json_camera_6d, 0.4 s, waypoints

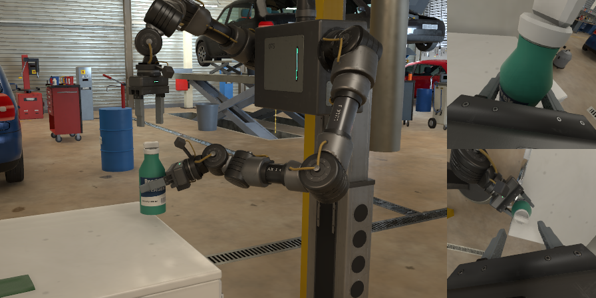R -199 -77 1299, 0 98 18, -54 15 -83, 66. L -213 99 1330, -94 33 10, 4 -17 98, 70. Camera 434, 0 -98 -17
{"right": {"position": [-0.199, -0.077, 1.299], "rotation": [0.840, 0.095, -0.534, -0.542, 0.148, -0.827], "gripper": 0.066}, "left": {"position": [-0.213, 0.099, 1.330], "rotation": [-0.343, -0.928, -0.148, 0.044, -0.173, 0.984], "gripper": 0.070}}

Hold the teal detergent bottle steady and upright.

{"right": {"position": [-0.198, -0.067, 1.301], "rotation": [0.840, 0.095, -0.534, -0.542, 0.148, -0.827], "gripper": 0.066}, "left": {"position": [-0.212, 0.099, 1.330], "rotation": [-0.346, -0.927, -0.145, 0.045, -0.171, 0.984], "gripper": 0.060}}
